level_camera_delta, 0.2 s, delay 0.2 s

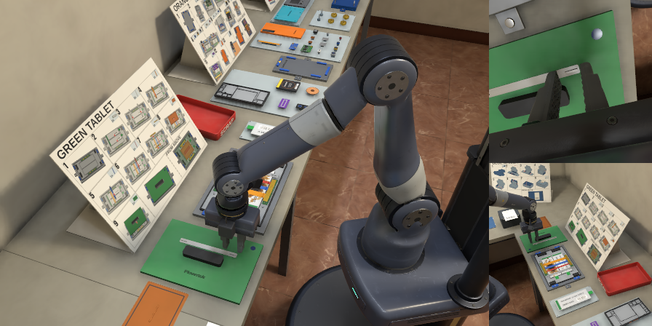R -26 853 648, 0 100 0, 94 0 -33, 25. Camera 1673, 0 68 73, 100 0 0

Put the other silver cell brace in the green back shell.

R531473574500500500500
